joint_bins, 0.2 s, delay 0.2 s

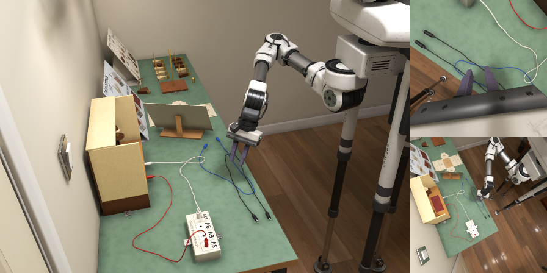R joints 70 104 -92 142 -98 64 16, 612 44 933, 31 17 -94, 84 -52 18, 27. Torso joints 647. Base. Camera 767 1101 1680, -4 -86 -52, -99 9 -7

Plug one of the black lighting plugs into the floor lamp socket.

112 115 121 116 141 120 84 62 128 128 128 128
